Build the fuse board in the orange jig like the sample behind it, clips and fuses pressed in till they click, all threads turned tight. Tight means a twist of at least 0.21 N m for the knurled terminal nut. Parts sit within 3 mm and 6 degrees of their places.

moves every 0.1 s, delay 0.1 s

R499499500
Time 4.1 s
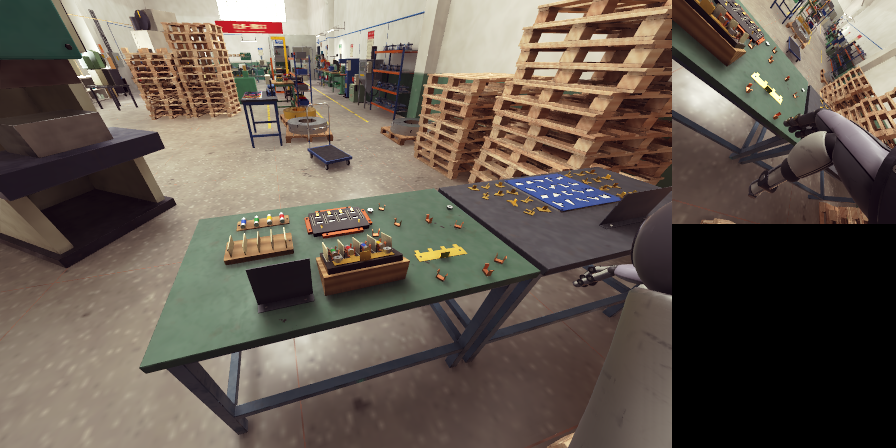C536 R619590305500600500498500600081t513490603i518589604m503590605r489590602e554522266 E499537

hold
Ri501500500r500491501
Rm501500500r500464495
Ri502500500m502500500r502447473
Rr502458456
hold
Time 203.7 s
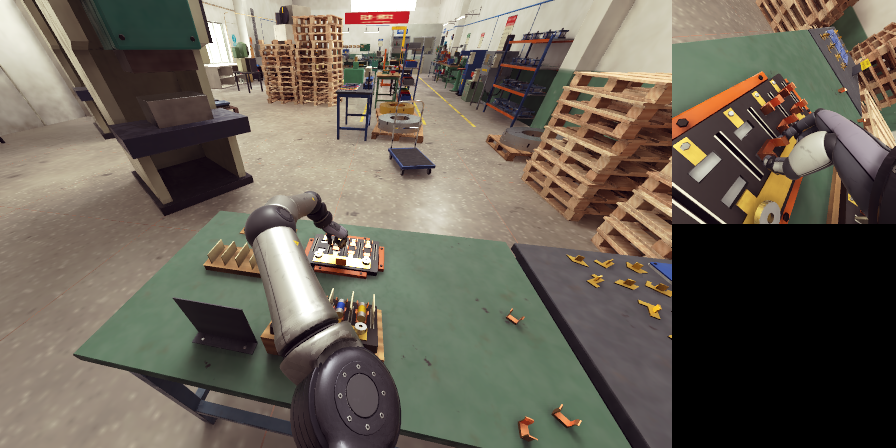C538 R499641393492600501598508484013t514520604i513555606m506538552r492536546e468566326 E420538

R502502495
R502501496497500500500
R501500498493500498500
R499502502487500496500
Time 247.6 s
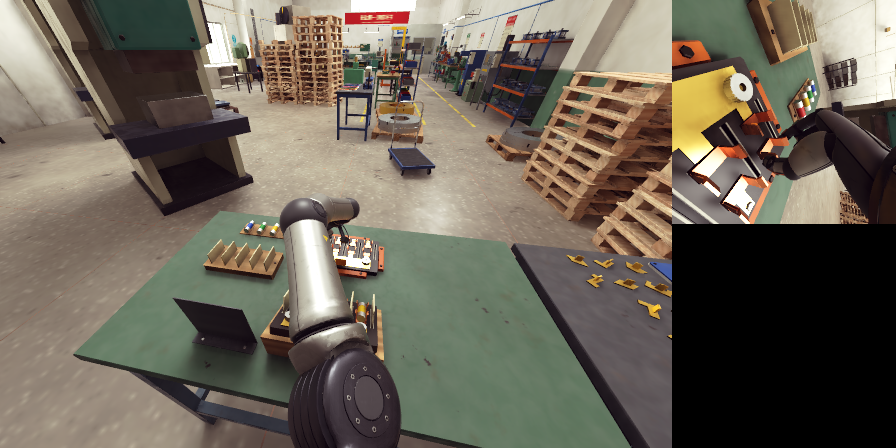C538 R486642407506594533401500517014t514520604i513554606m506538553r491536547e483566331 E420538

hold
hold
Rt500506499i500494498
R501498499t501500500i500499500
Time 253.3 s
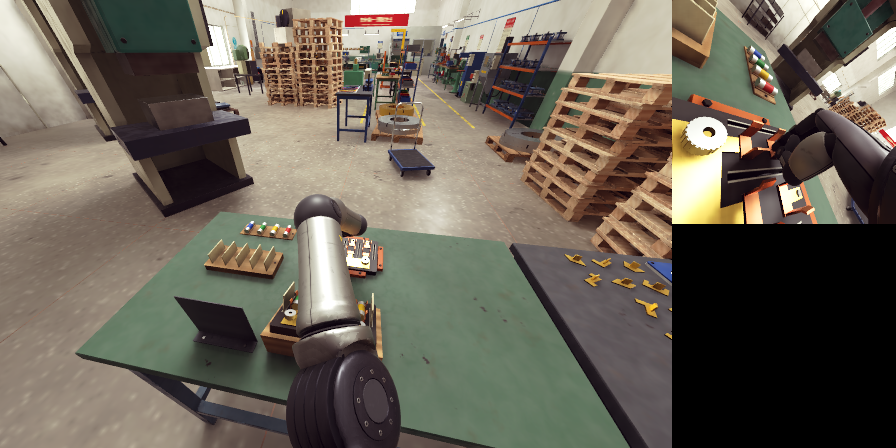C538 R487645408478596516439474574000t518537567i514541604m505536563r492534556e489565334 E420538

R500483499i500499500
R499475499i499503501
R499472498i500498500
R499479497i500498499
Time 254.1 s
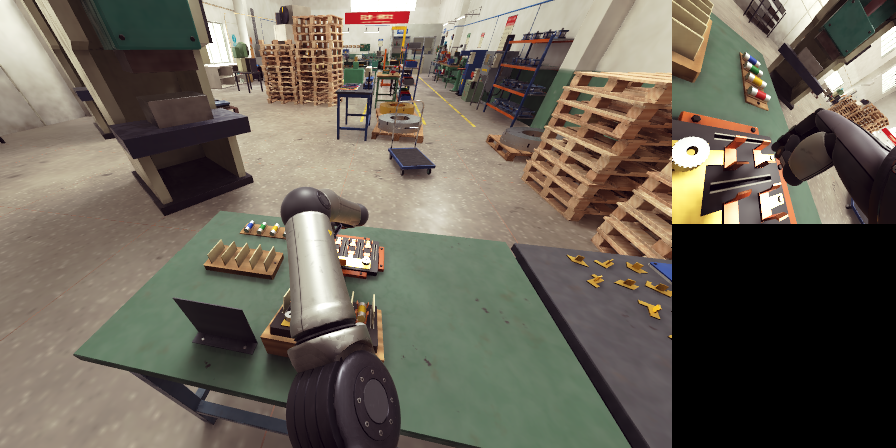C538 R488637406479597514438476575000t518537567i514541605m505536563r492534556e484559330 E420538

Ri500499500
R498499491i500501500
R496500476
R494504467
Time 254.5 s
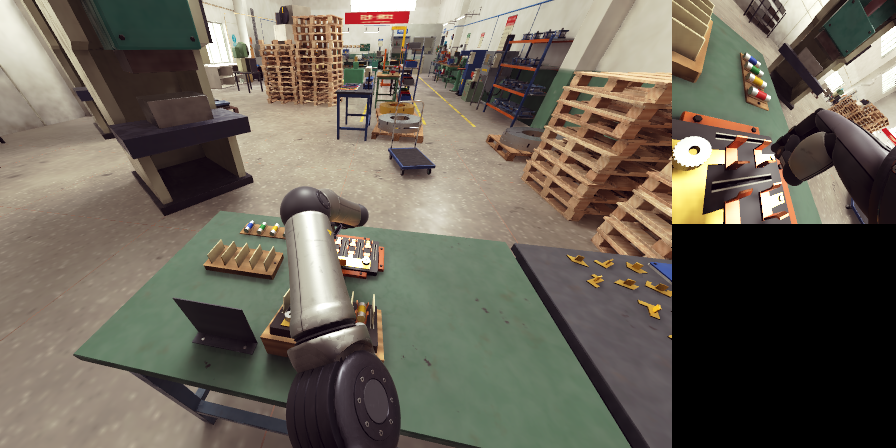C538 R487637405479597514438476575000t518537567i515539604m505536563r492534556e484559329 E420538

R495513469
R496519480
R498521491
R500519497
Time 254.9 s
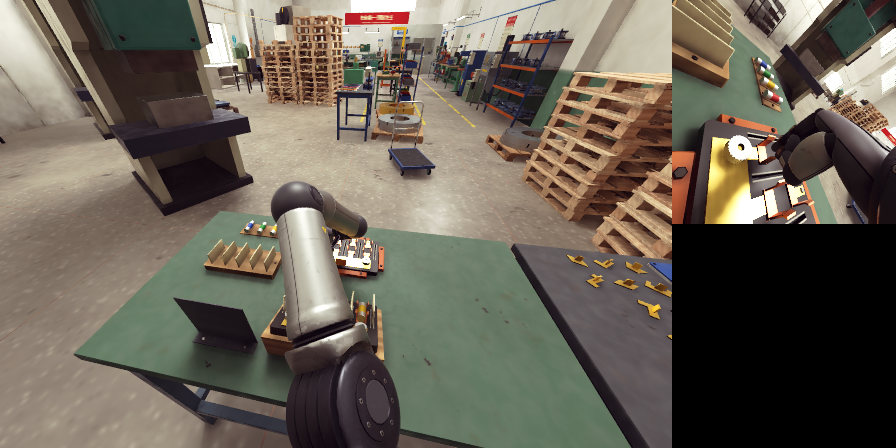C538 R486641397479597514439476575000t518537567i515540604m505536563r492534556e481555328 E420538

R500517498
R500516498
R500517498i499503501
R500520499
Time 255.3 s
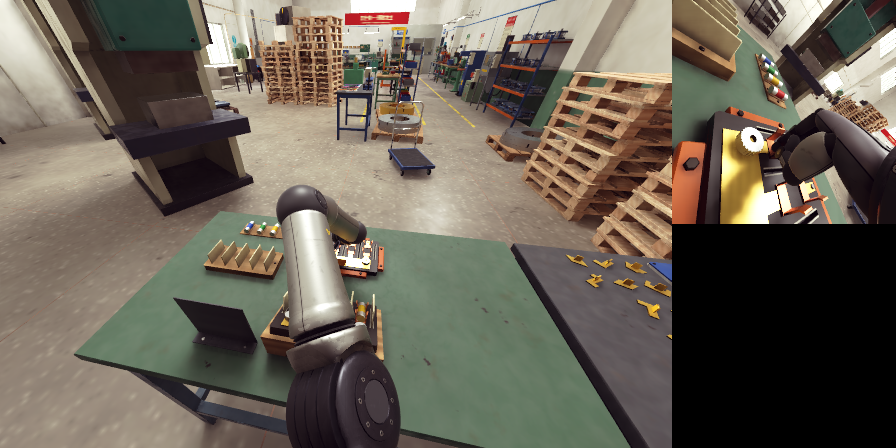C538 R486645397479596515438475575000t518537567i514541605m505536563r492534556e483558330 E420538

R500520500
R499520500
hold
R499516500
R499509500
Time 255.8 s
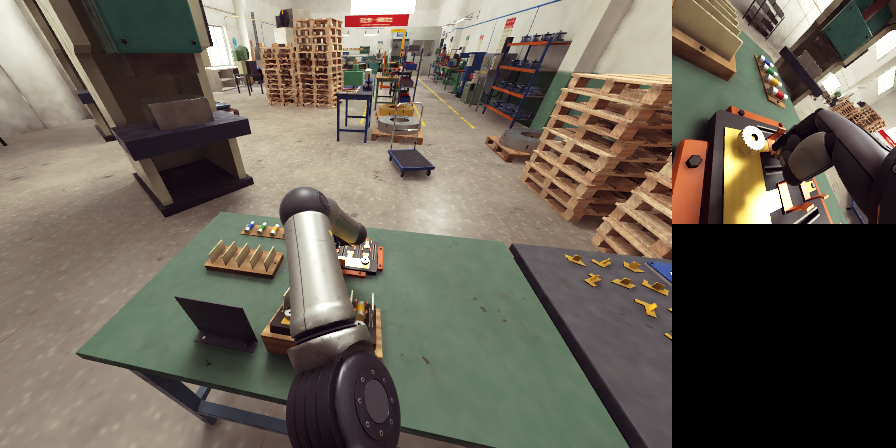C537 R485645398477596516439473574000t518537567i514542605m505536563r492534556e483559332 E420538

R499499501
R499488501
R499479500i500499500
R499472499i501497499
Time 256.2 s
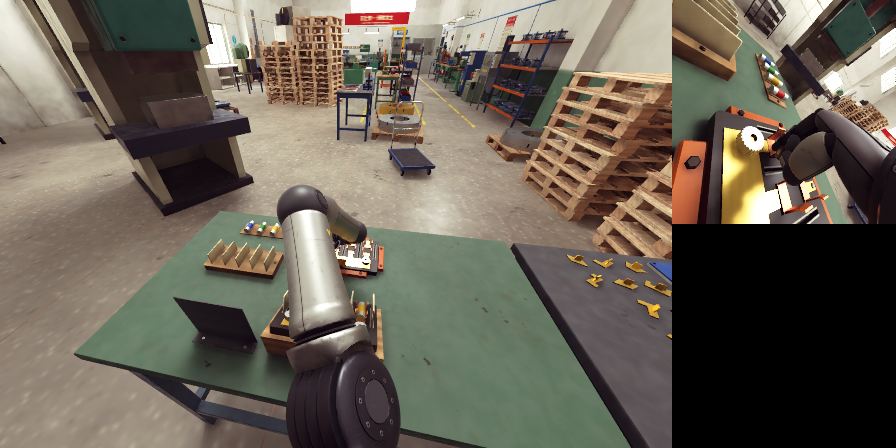C538 R486644396479597514438475575000t518537567i514542605m505536563r492534556e483558329 E420538

R500475497i500497499
R500485498i500499500
hold
hold
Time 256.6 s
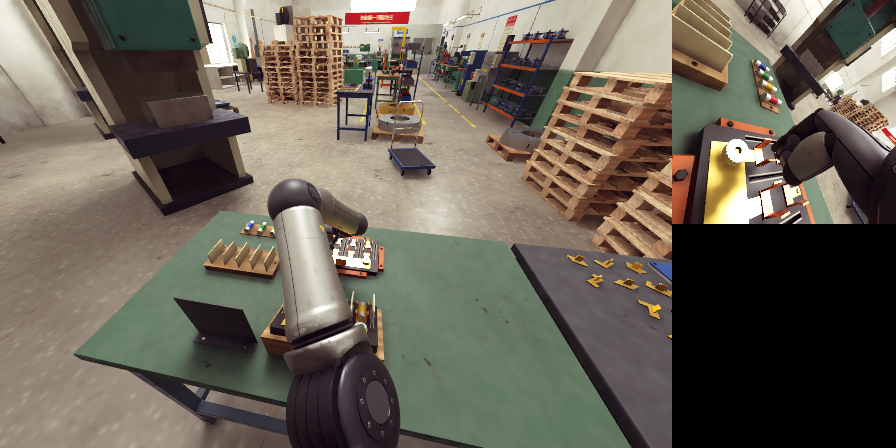C538 R486637396479597514438476575000t518537567i514540604m505536563r492534556e480554327 E420538

R499499499
hold
R501499498
R511499497
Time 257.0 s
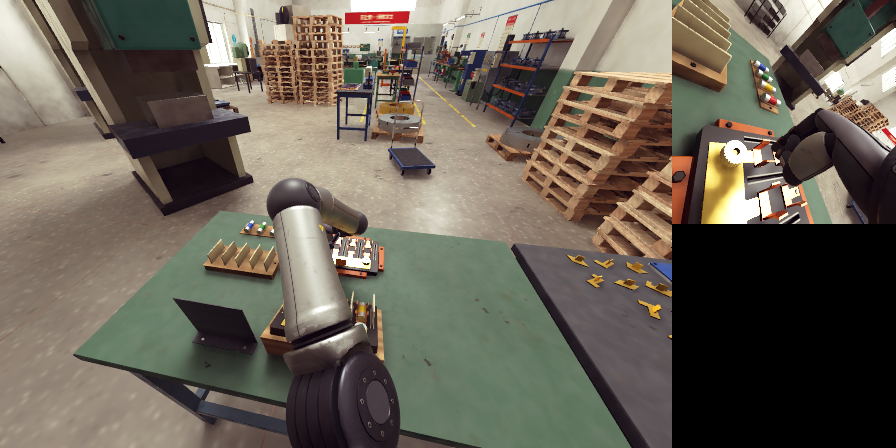C538 R486637396479597514438476575000t518537567i514540605m505536563r492534556e480553326 E420538

R523500495
R535501492
R538503491
R529509493
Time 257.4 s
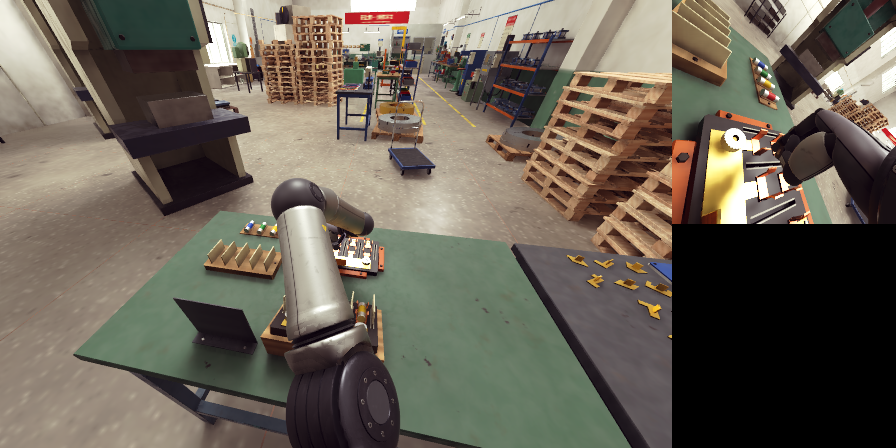C538 R492637395479597514438476575000t518537567i514540605m505536563r492534556e482554327 E420538

R516516496
R506519498
R502519499
R500517499
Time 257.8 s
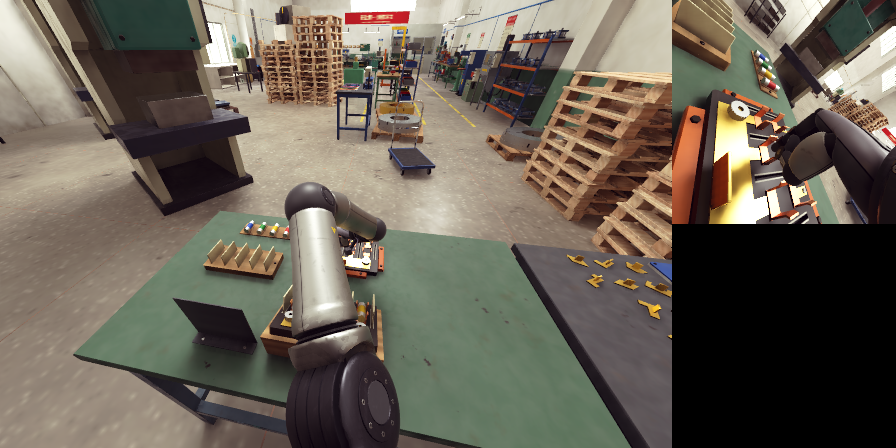C538 R499641393479597514438476575000t518537567i514540605m505536563r492534556e487557330 E420538

R500516499
R499515499
R500518499
R499520499
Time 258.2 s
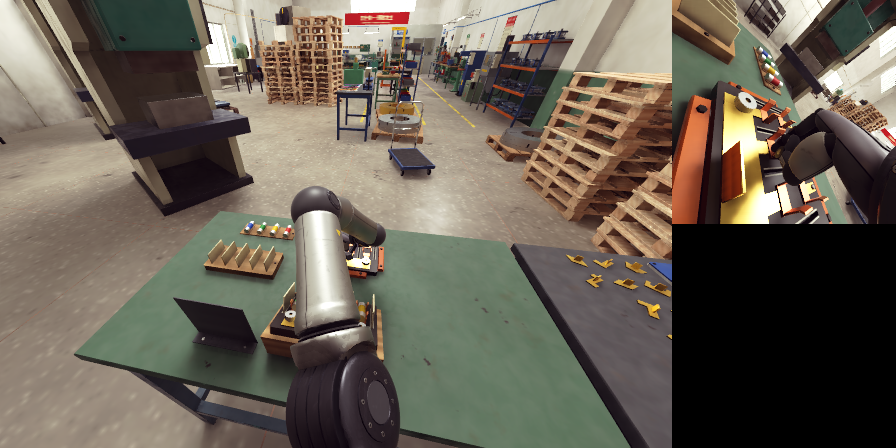C538 R499645394479597515438475575000t518537567i514540605m505536563r492534556e489560332 E420538

R499520500
Ri500501500
R499518500
R499512500i500502501
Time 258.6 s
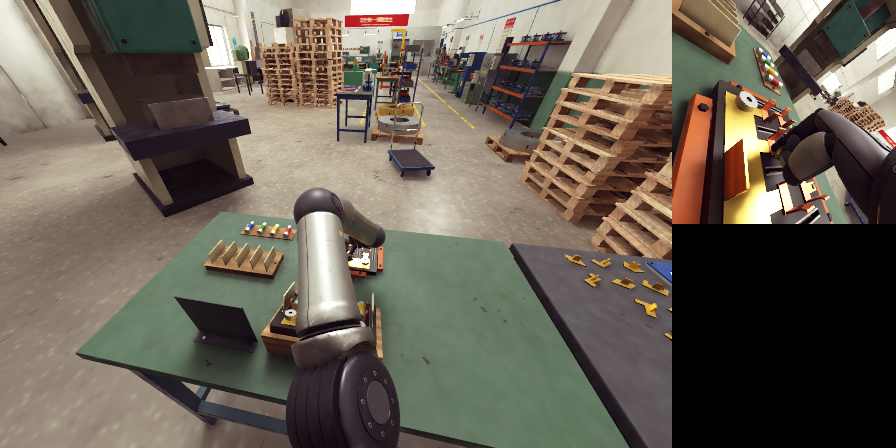C537 R499645396478596516438473574000t518537567i514540604m505536562r492534556e489561334 E420538

R500503500
R499493500
R499483500i500501500
R498475499
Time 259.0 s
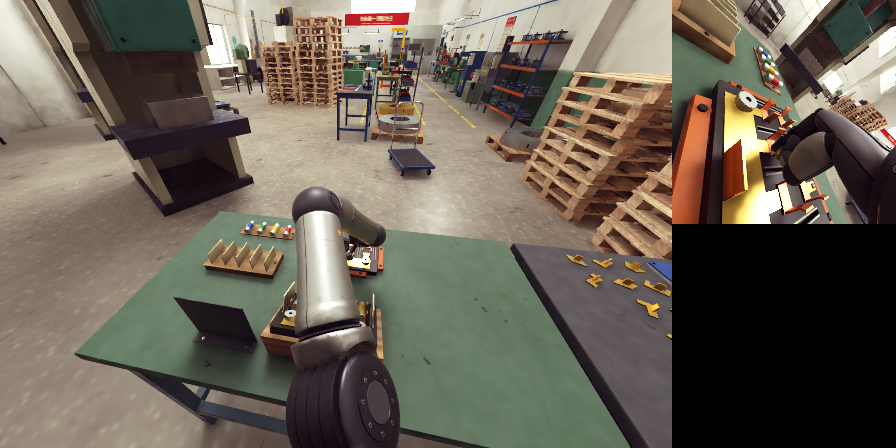C538 R500645394479597514438475575000t518537567i515540605m505536563r492534556e489560331 E420538

R499471497i500499500
R499479497i500498500
hold
Ri500499500
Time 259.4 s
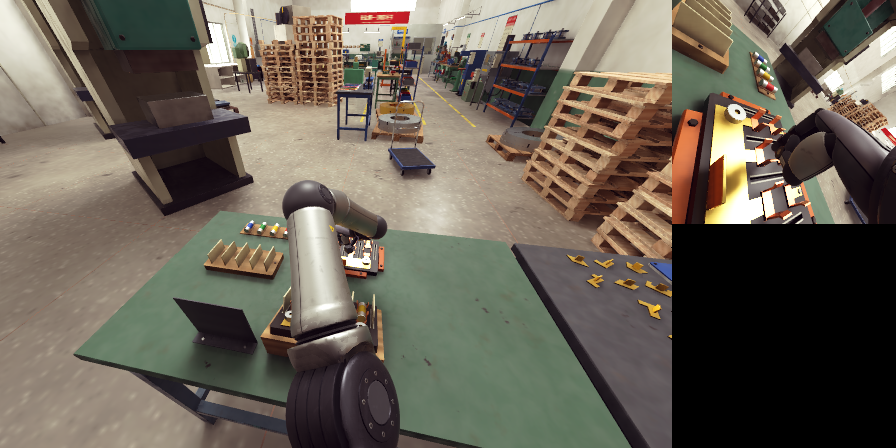C538 R499637393479597514438476575000t518537567i515541605m505536563r492534556e486555329 E420538

hold
hold
hold
R503499515
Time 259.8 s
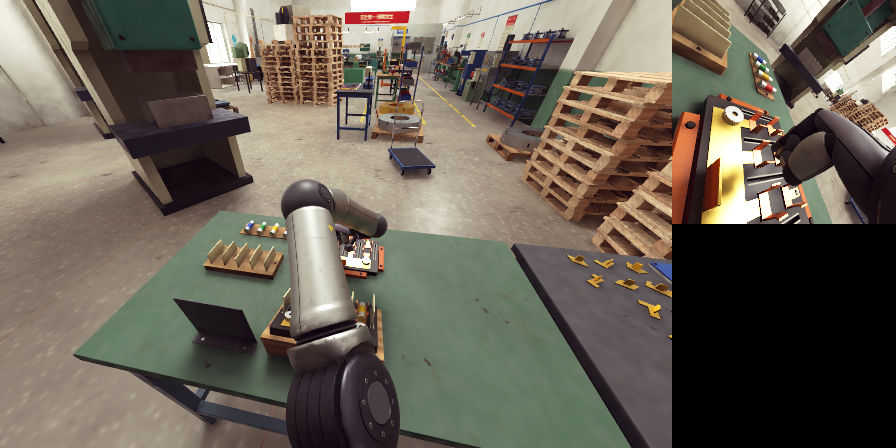C538 R499637393479597514438476575000t518537567i515540604m505536563r492534556e485555328 E420538

R506501529
R507509532
R505517524
R502520512
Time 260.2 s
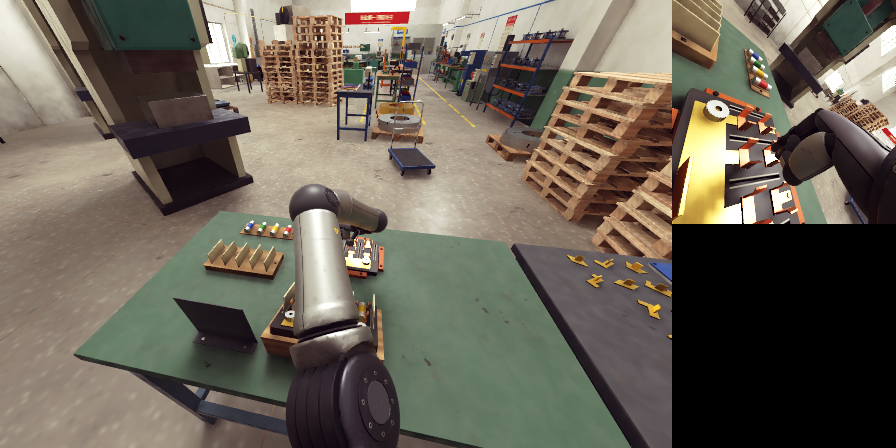C538 R501637400479597514438476575000t518537567i515540604m505536563r492534556e489559331 E420538

R500519504
R499517500
R500517499
R500516499
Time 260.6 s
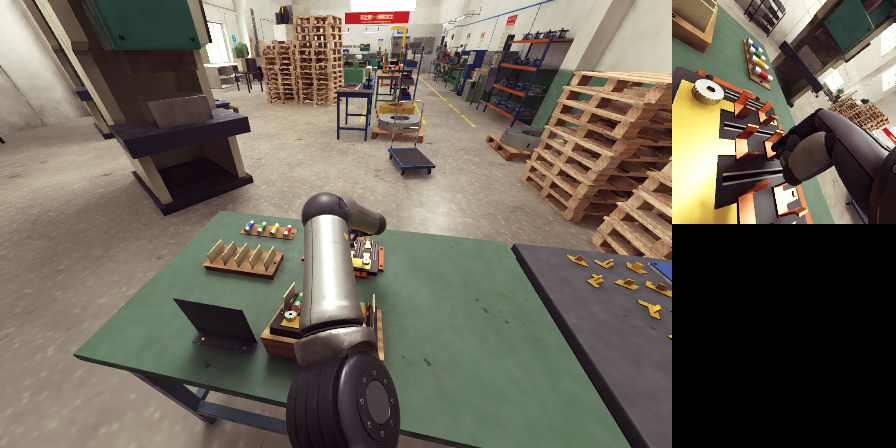C538 R501644404479597514438476575000t518537567i515540604m505536563r492534556e493564332 E420538

R500518499
R500520499i500501500
R500520500
hold
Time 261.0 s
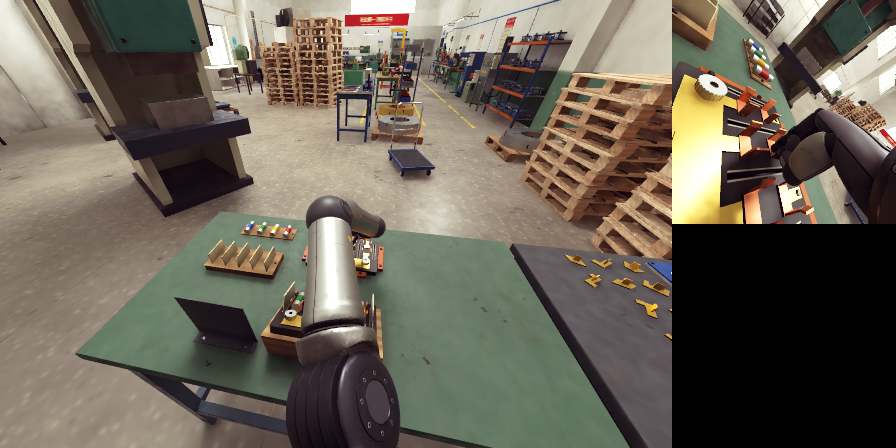C538 R501645406478596516438474574000t518537567i515539604m505536563r492534556e494566335 E420538

R500519499
R500512499
R500504499
R500493499
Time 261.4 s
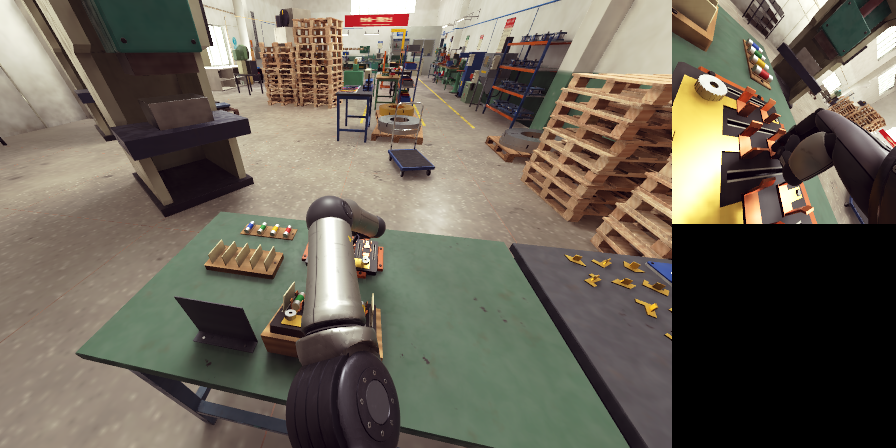C538 R501645406478596516438474574000t518537567i515540604m505536563r492534556e494566335 E420538

R500483499
R500475499e487489496
R499471498i500498500
R499480497
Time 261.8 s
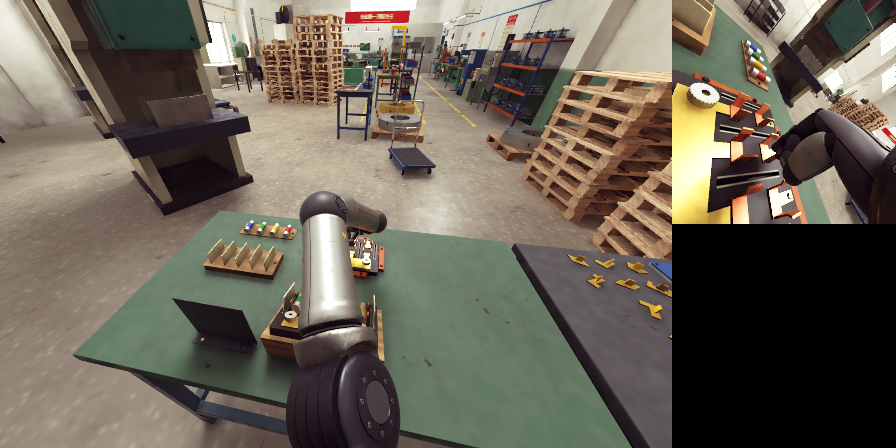C538 R502640404479597514438476575000t518537567i515540604m505536563r492534556e492563332 E420538

R499490499i500499500
Ri500501500
hold
hold
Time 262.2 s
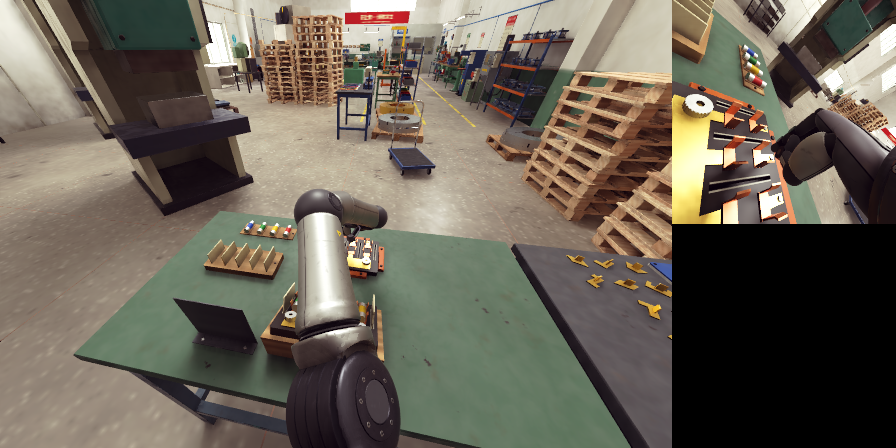C538 R501637404479597514438476575000t518537567i515539604m505536563r492534556e490561331 E420538

hold
R511499496
R523500494
R536501492
R539503492
